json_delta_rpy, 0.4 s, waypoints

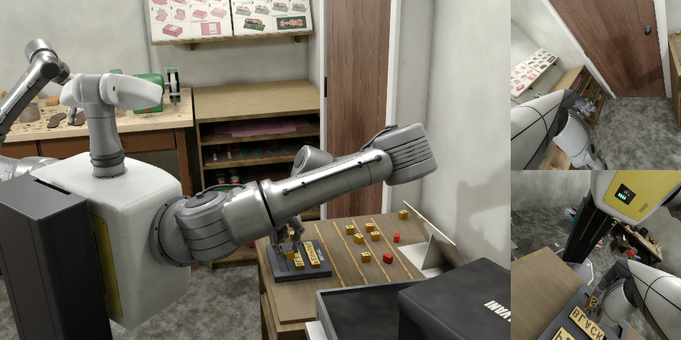R 436 -144 84, 14 -10 -99, -82 55 -17, 7, tips 16 35 134, 18 67 135, 7 48 68, -11 46 60. L 380 558 338, 0 0 -100, -100 0 0, 104, tips 9 10 133, 25 -112 135, 6 -113 135, -11 -113 131. Camera -527 -881 823, 70 60 -39, 64 -77 -5

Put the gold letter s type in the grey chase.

{"right": {"position": {"x": -15.8, "y": 8.0, "z": -9.0}, "rotation": {"roll": 0.1, "pitch": -0.3, "yaw": -9.2}, "grip": 0.00, "thumb": {"thumb_x": 3.0, "thumb_y": 21.1, "thumb_z": -7.1}, "index": {"index_x": 3.0, "index_y": -20.1, "index_z": -7.2}, "middle": {"middle_x": 0.0, "middle_y": 0.0, "middle_z": -0.1}, "ring": {"ring_x": 0.0, "ring_y": -0.7, "ring_z": 0.1}}, "left": {"position": {"x": 0.2, "y": -0.1, "z": -0.1}}}
